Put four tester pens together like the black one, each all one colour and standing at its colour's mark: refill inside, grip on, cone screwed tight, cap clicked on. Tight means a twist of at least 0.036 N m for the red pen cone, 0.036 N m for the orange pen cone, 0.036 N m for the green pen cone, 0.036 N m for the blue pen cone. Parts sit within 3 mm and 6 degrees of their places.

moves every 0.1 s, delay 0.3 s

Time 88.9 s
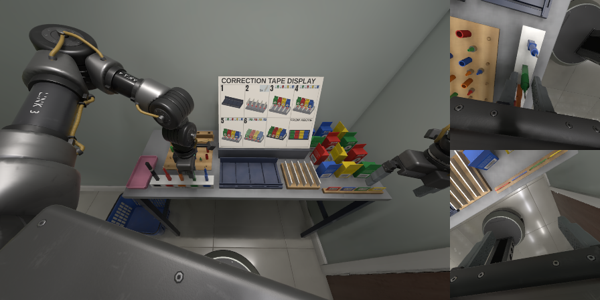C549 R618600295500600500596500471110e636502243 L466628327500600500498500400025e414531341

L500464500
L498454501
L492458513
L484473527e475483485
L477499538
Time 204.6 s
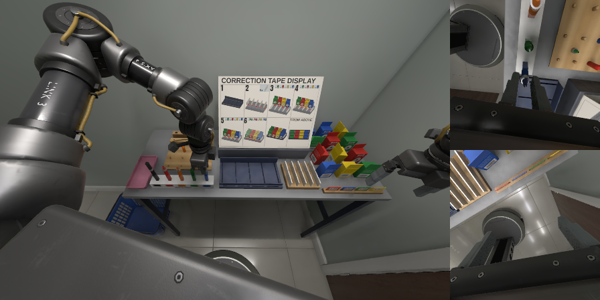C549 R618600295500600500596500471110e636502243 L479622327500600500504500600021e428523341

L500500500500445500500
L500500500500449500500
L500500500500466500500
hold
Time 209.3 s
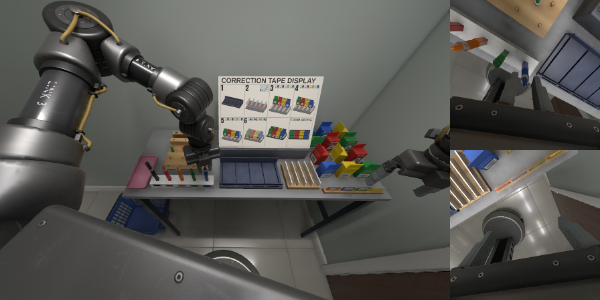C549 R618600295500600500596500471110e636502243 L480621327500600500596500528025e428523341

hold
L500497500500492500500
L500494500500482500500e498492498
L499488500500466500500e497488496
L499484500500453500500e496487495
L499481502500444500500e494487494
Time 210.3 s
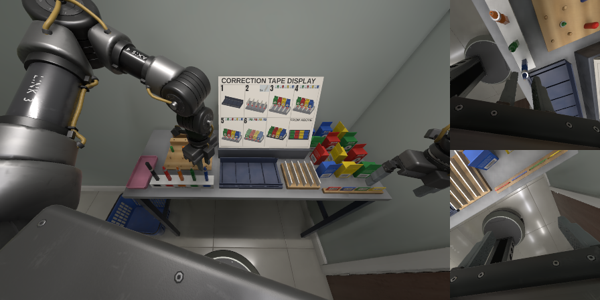C549 R618600295500600500596500471110e636502243 L479615327500600500554500584025e426518339

L493504518500439500500
L494508518500440500500
L494510518500439500500
L495511516500439500500
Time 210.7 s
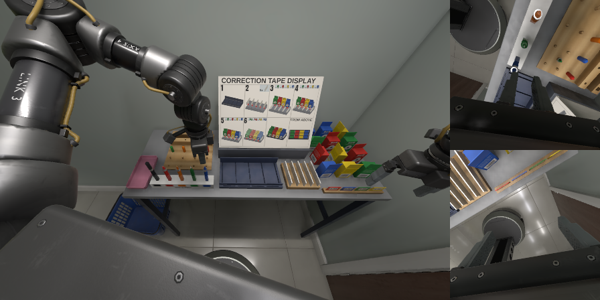C549 R618600295500600500596500471110e636502243 L478612333500600500473500596025e423516338

L494512515500440500500e496511503
L494513515500440500500
L495513515500440501500
L495513514500440501500
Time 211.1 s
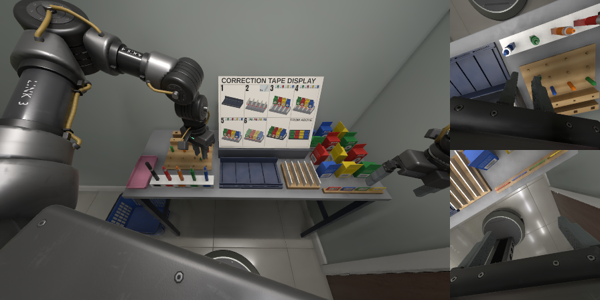C549 R618600295500600500596500471110e636502243 L475616340500600499411500545025e419521339

L496513514501440500500
L495514514501439500500e496515503
L495515514500439500500e497513502
L495515513500439500500
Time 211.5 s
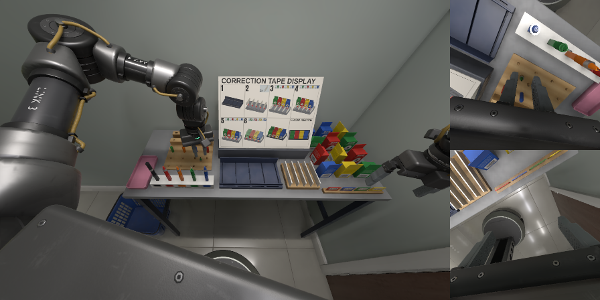C549 R618600295500600500596500471110e636502243 L473621346500600499407500464025e418527341

L495515512500440500500
L496514512500440500500
L496515512500444500500e500517503
L496517512500461500500e499512502
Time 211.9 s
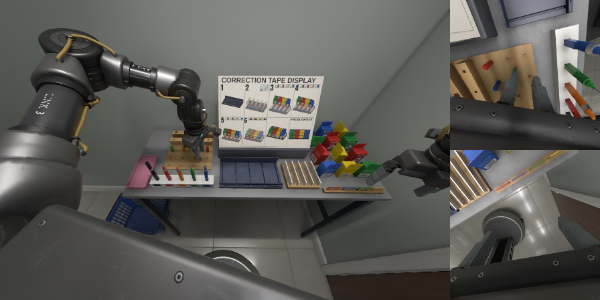C549 R618599295500600500596500471110e636501242 L471627351500600500464500407025e417532342

L496517512501479500500e502512502
L497514508500492500500
L499507504500498500500
L499504501
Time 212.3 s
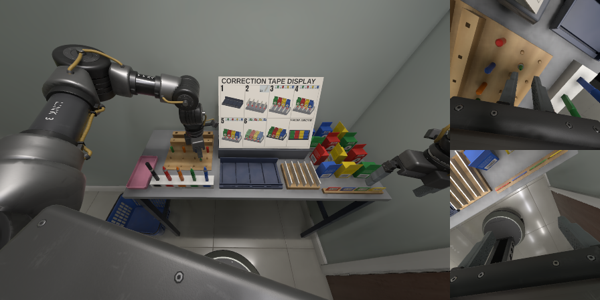C549 R618600295500600500596500471110e636501243 L470634356500600500529500404025e416539343

hold
hold
hold
hold
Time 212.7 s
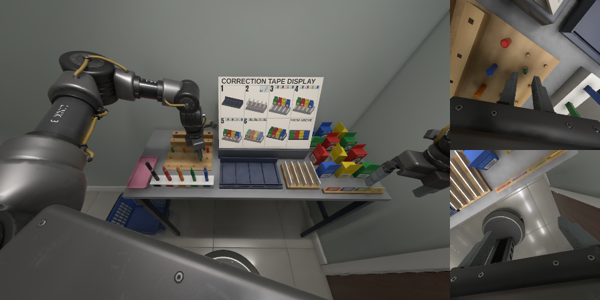C549 R618600295500600500596500471110e636502243 L469637358500600500532500405025e416543343

L500504500
L500509500
L500517499
L500522499
L500521499
L500515500
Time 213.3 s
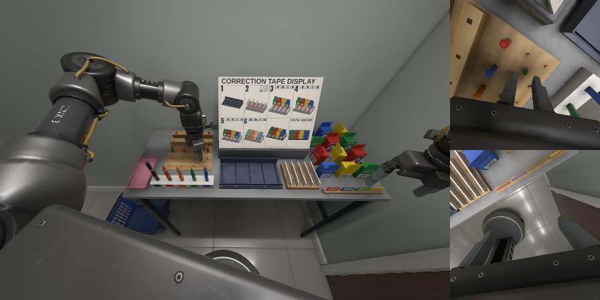C549 R618600295500600500596500471110e636502243 L469638358500600500532500405025e416544344

L500509500
L500506500
hold
hold
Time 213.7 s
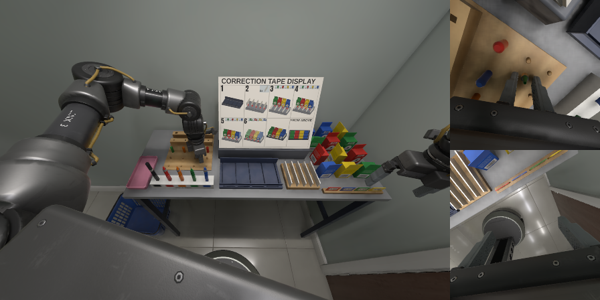C549 R618600295500600500596500471110e636502243 L469646357500600500532500405025e417549344

hold
L500500500500500500475
hold
hold
hold
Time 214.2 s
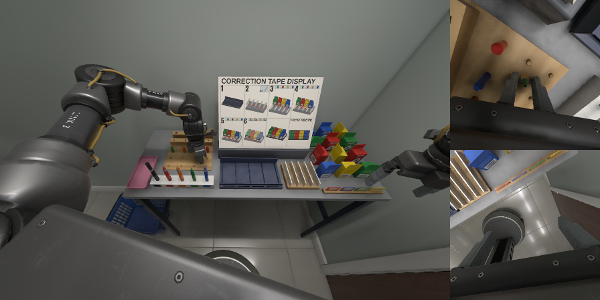C549 R618600295500600500596500471110e636502243 L469648358500600500532500405025e417550344

hold
hold
hold
hold
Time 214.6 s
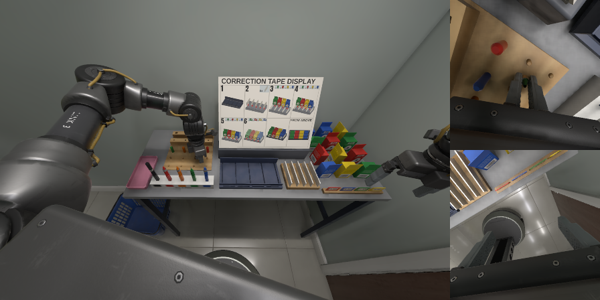C549 R618600295500600500596500471110e636502243 L469648358500600500532500405013e418550344

L500492499500498500500
L499483498500496500500
L499469493500491500500e492478497
L499459487500487500500e493470496
L499452478500484500500e492460493
L498451471500484500500e491459491
L496456464499483500500e492460489
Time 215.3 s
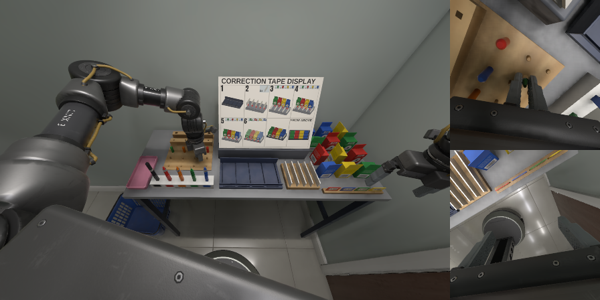C549 R618600295500600500596500471110e636502242 L469641356500600500537500407013e416546343

L497459461499483500500e494460488
L496465457499483500500e495465488
L496473456499484500500
L497485464499488500500
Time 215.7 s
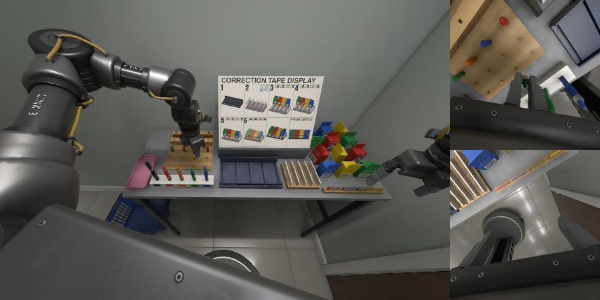C549 R618600295500600500596500471110e636502243 L468623346501600501557500418013e412530340

L498497475499492501500
L499504487499495501500
L500505495499497500500
L500503499
